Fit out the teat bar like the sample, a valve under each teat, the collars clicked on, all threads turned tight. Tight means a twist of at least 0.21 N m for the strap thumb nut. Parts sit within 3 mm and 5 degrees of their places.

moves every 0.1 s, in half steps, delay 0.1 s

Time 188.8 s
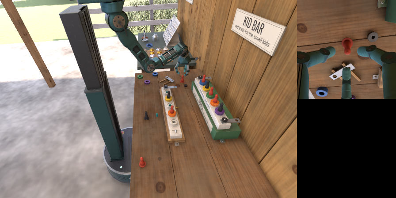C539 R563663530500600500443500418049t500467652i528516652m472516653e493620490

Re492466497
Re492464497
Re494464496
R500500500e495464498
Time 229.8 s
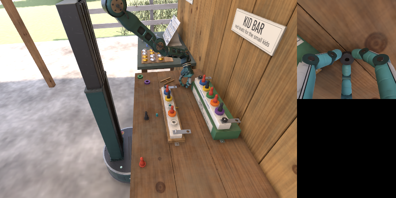C539 R566680511500600500465500594024t500480653i517510654m482510653e508591502

Rt500513493i484491490m517490490
R500498500500502500500t500513493
R500484500t500512494
R500464500
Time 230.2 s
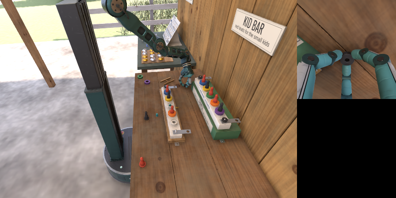C539 R566679511500600500466500594021t500482652i516510652m483510652e507592501

R500436500
R499414498
R498404496
R496402491500500500500
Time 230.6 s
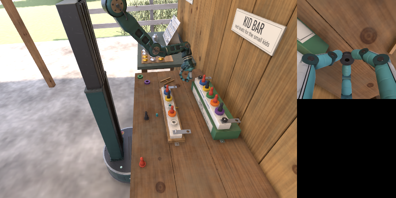C539 R566662511500600500466500594021t500482652i516510652m483510652e501598498

R491404473
R488408453
R480422432
R474438415
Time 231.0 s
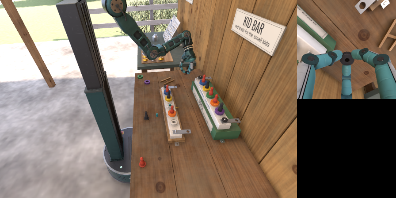C539 R563642501501600500466500594021t500482652i516510652m483510652e498601493

R472462402
R470484399
R468496395
R468500395
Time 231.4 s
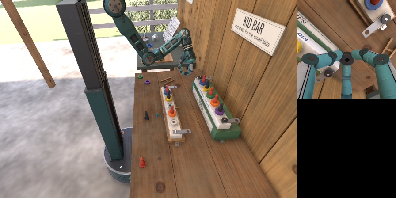C539 R557637479500600501466500594021t500482652i516510652m483510652e492606483

R468500395
R468500395
R468500395
R468500395
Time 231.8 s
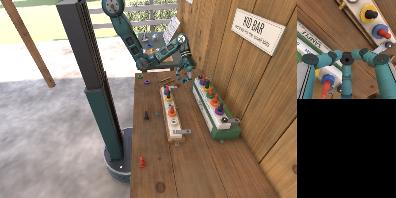C539 R550637456500600500466500594021t500482652i516510652m483510652e485610474

R469500397
R469500397
R468500395498498501500
R468500395
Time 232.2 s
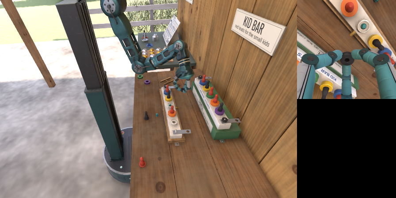C539 R542637433500600500465499594021t500482652i516510652m483510652e481610467

R469500397
R468500395
R468500395
R469500397
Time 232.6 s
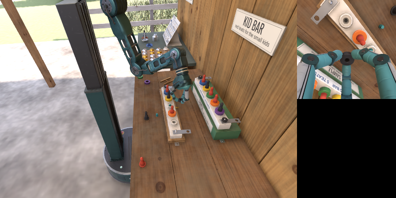C539 R536637409500600500465499594021t500482652i516510652m483510652e481609458

R469508401
R470518408
R476540429
R486562453
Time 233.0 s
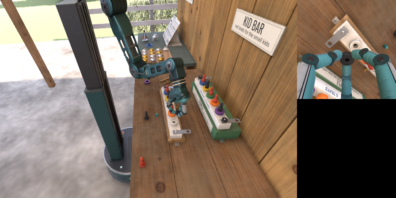C539 R529642390500600500465499594021t500482652i516510652m483510652e480607450

R494576479
R498578496499500498500
R499560503
R501536502
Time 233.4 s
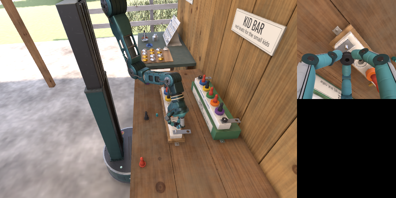C539 R529657387500600501465499594021t500482652i516510652m483510652e478608451

R501518502
hold
hold
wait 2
R500510500
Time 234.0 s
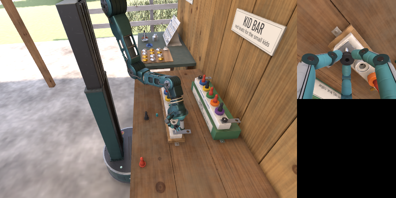C539 R529660387500600500465500594021t500482652i516510652m483510652e478608452

R501520497
R501522497
R502520499
R500518500
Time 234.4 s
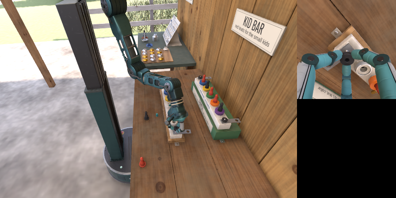C539 R529664387500600500465500594021t500482652i516510652m483510652e478608451

R501516502
R500510500
hold
hold
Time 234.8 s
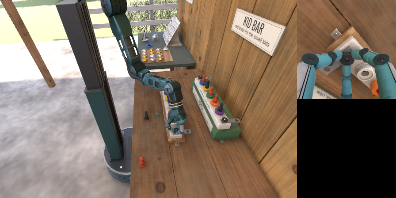C539 R529666387500600500465500594021t500482652i516510652m483510652e478608452

R500502500500534500500t500521489i472484481m527484481
R498502501500572500500t500533478i460477463m540477464
R498502501500594500500t500537473i457475456m544475456
R500500500501606502500
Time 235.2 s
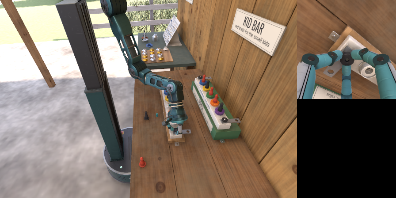C539 R529666387501600500499500600019t500483651i515509651m483510652e482607450

R501500502501610502500m544474456
R503500501500612500500t500535474m544474455
R502500499500610500500i458476458m544474456
R502500499500610500500
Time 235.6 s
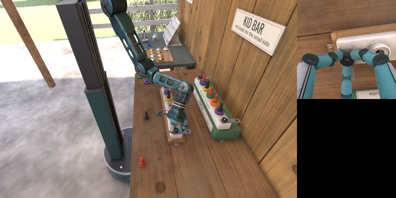C539 R528667387501600500574500568019t500484651i515509651m483510652e494598441

R502500499500612500500
R502500499499612498500
R502498499499612494500
R499498498497612490500
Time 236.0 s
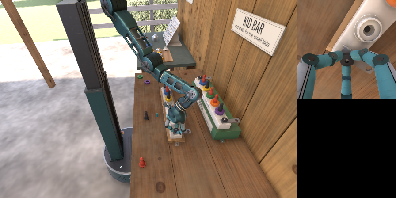C539 R528667387501600498600499491019t500484651i515509651m483510652e501586429

R499498498498612492500
R499498498501612493500
R501498497505612493500t500534476i457476458m545474455
R500498496507612496500
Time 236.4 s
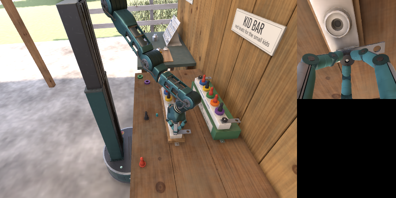C539 R529667388503600495559494420018t500484650i515509651m483510652e498583423

R500498496508612498500
R498500496509614500500i457477457
R498500496506614499500i457477458
R498500496501612497500i457477458
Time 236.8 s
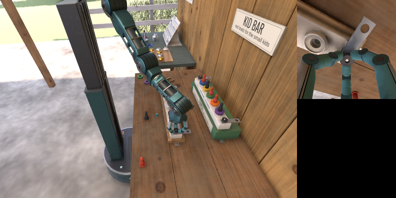C539 R529667388499600499479499402018t500484650i515509651m483510652e490588423

R496500497498612496500i457477458
R497500499498614496500i457477458
R497500499501614497500i457477458
R496500500501612497500i457477458m545474454
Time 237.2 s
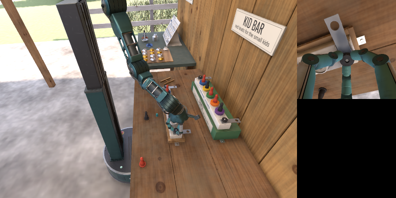C539 R529667387499600500413499450018t500484651i515509651m483510652e480601436

R496500500499612498500i457477458
R496500502496610497500i457477458
R496500502496600497500i457477458m544474455
R498498501496584497500i457477458
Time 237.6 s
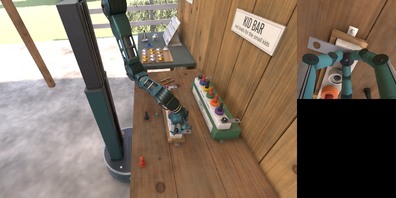C539 R529667387499600501405499530018t500484651i515509651m483510652e475608447

R498498501497550499500i458478458
Ri457478458
Ri457478458
R501498502499500498500i457478458
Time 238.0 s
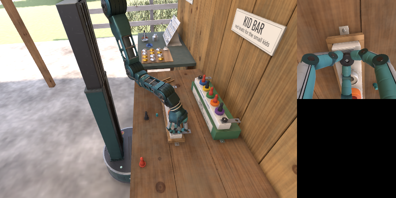C539 R529667387499600501418499558018t500484651i515508651m483510652e475608450

Ri457478459
Rt500527483i465482471m537479469
R501498502497502499500t500510496i486493493m515491493
Rt500499500i500500501m500500501
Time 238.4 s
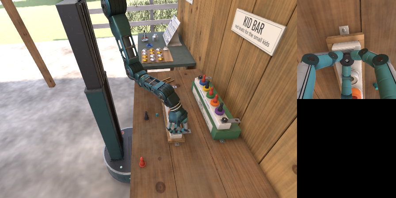C539 R529667387500600501419499558019t500484651i515509651m483510652e475609450

Rt500499500i501500500m499500500
R500498500500490500500t500499499i501500499m499501499
R498498501500460500500t500499499i501500499m499501499
R498496501500432500500t500496499i504502499m496502499
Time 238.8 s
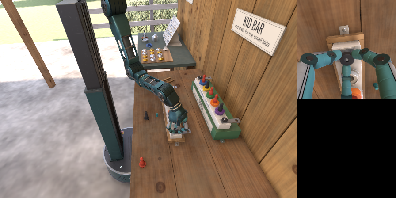C539 R529666387500600500415500553025t500480652i517510652m481511652e475608449

R498496501500410500500t500494500i506503500m496503500
R499496498500394500500t500494501i505503501
R499498498500388500500t500497501
R501498497502388499500t500499501
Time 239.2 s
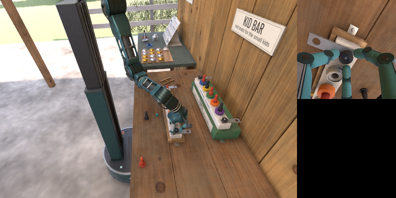C539 R528666387499600500401499484035t500474652i522513652m477513652e478604439

R503498496502388499500
R501498497500388500500
R500500500500388500500
R501500502500390500500
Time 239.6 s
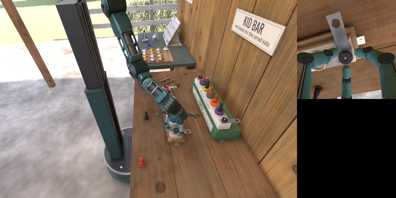C539 R529666387500600499448499415036t500474652i523513652m477513652e487592426

R501498502497388499500
R501498502495386498500
R501498502495388498500
R499498503496388500500
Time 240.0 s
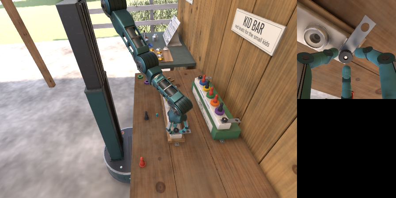C539 R529666387502600497530497405036t500474652i523513652m477513652e498580420

R499500503497390504500
R501500502498390505500
R503500501501388506500
R501502502504388507500
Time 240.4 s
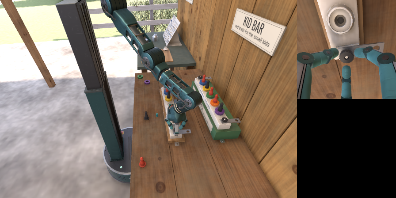C539 R529666387503600498591497459036t500474652i523513652m477513652e502583427

R502500499503388505500
R500500500501388502500
R499500503498388501500
R497502504497388499500
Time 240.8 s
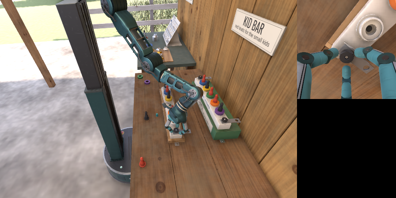C539 R529666387500600501591499542036t500474652i523513652m477513652e496596439

R496502502500388500500
R498500501500388500500
R500500500500390500500
R498502501500390500500
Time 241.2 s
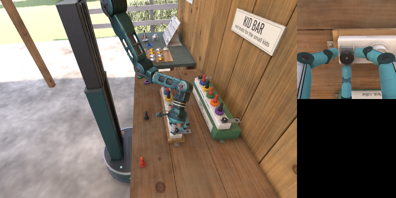C539 R529666387500600501528499596036t500474652i523513652m477513652e484606449

R500502500499400498500
R499500498499416498500
R499500498497450499500
hold
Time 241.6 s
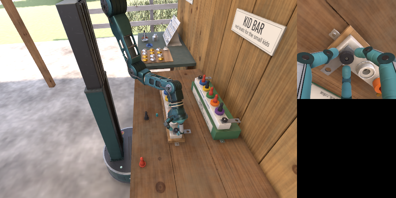C539 R529666387500600500461500592036t500474652i523513652m477513652e477609452

hold
hold
R498500501502498499500t500505500i496498500m503498500
hold
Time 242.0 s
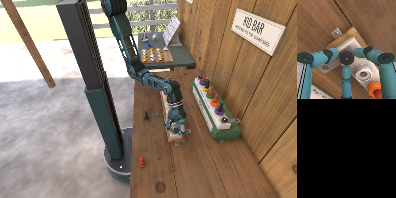C539 R529666387500600499458501591036t500474652i523513652m477513652e477609452

Ri496498500
R500500500500502500500t500505500i496498500m503498500
Ri496498500m503498500
R501500502501498502500t500504500i496498500
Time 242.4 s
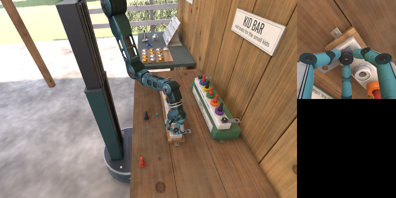C539 R529666387501600500458500591026t500480652i518511652m480512652e477609452

R501500502501498502500t500499500i496497500m499500500
R500500500500508500500t500508496i491495495m509495496
R501502502500538500500t500524487i472484480m528484482
R501502502500570500500t500531481i465480471m536479473
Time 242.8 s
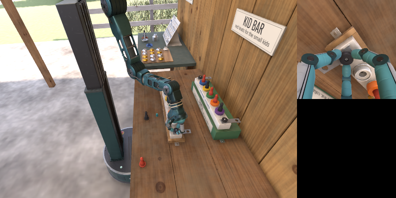C539 R529666387500600500463500593023t500481652i516509652m481511652e478608452

R501500502500594500500t500531480i465480470m536479472
R501500502500606500500t500534477i462478465m538478467
R500500500501612502500t500536474i458476459m541476462
R500498500501614502500t500537472i457475455m542476459
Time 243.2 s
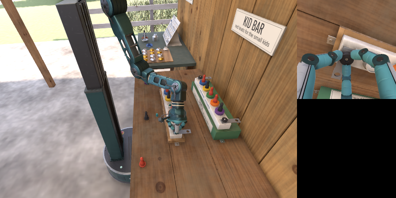C539 R529666387501600500533499594019t500483651i516509652m483510651e487604447

R500498500499614503500t500537473
R500498500500614500500
R502498499500612500500
R502498499500612500500
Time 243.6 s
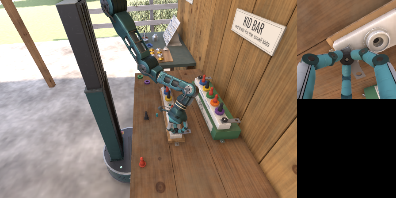C539 R529667387501600500593499536019t500483651i516509652m484509651e499592435

R500498500498612496500
R499498498496612493500
R499498498496612493500
R499496498498612492500
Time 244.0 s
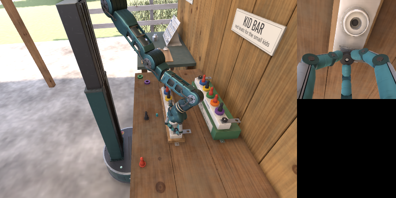C539 R529667388502600497589497454019t500483651i516509652m484509651e501581424

R499498498502612495500
R500498496505614497500
R500498496506614499500
R500498496507614501500
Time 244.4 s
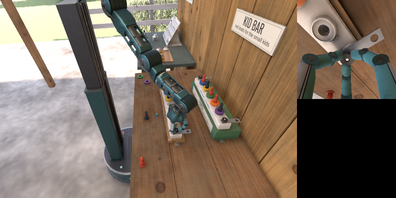C539 R529667388501600498524497403019t500483651i516509652m484509651e495582421

R500498496504612500500
R498498496500614500500
R496498497497614499500
R496498497498614496500
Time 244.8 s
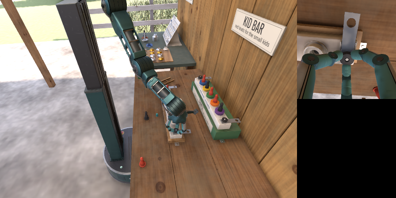C539 R529667387498600500443499418019t500483651i516509652m484509651e484596429

R496498497498614496500
R496498500497614499500
R496498500497614499500
R496498500499612498500
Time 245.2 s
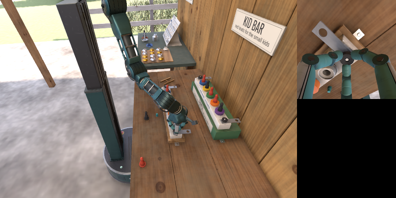C539 R529667387499600501401499489019t500483651i516509652m484509651e476606443

R496498500497602499500
R496498502497586499500
R496498502496550497500
R496498500497518499500
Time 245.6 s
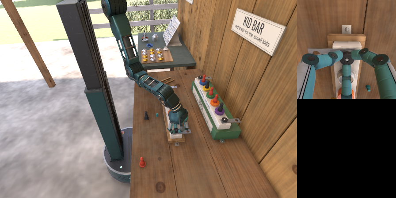C539 R529667387500600501416499555019t500483651i516509652m484509651e475609450

hold
hold
R496496502497502499500t500529482i464478469m534481473
Rt500510495i486491492m513493493
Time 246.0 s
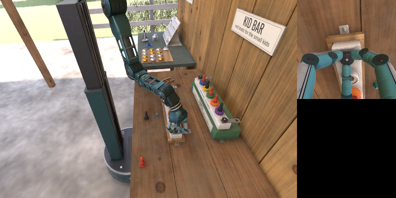C539 R529667387500600501419499558019t500483651i516509652m484509651e475609450

Rt500499500i500500501m500500501
R497496499500490500500t500499500i501500500m499500500
R497496499500460500500t500499500i501501500m499501500
R497498499498430501500t500499499i501501499m499501499
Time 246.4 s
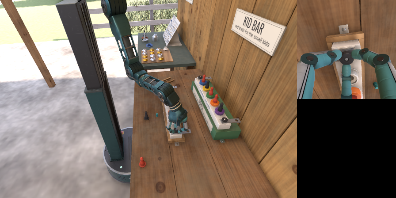C539 R529666387500600501415499553024t500480652i517510653m481511652e475608449

R499498498499408498500t500496499i505503499m496502499
R500498500499394498500t500495500i505503500m496503501
R499498498499390498500t500494500m497502501
R501498497500388500500t500497501
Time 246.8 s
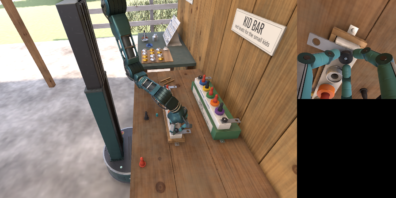C539 R528666387500600500401500484033t500475652i521512652m478513652e477604439

R501500497500388500500
R502500499500388500500m499500500
R502500499501388502500
R502498499500388500500
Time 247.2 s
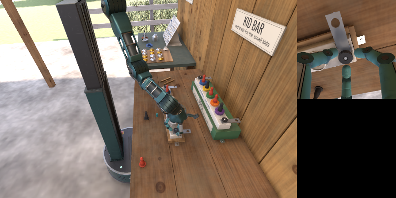C539 R529666387500600499447499415036t500473652i522513652m477513652e487592426

R501498502497388499500
R500498504495388498500
R499498503493388499500
R499500503494386501500
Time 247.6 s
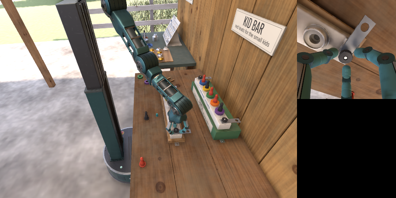C539 R529666387502600497529496404036t500473652i522513652m477513652e497581421

R501500502497388504500
R501500502501388506500
R503500501502388508500
R502502499504390507500
